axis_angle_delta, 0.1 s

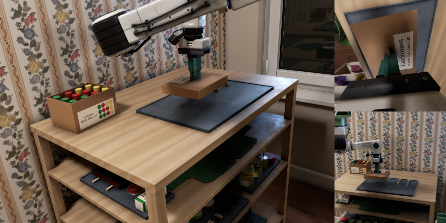R 663 -151 126, 0 0 -100, 100 6 0, 5. Base. Camera 50 644 412, 64 -67 -38, -74 -66 -8

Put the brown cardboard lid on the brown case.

position: 1.2 1.5 4.5; rotation: 0.00 0.00 1.00 7.5; gripper: 0.6
base: 0.0 0.0 0.0
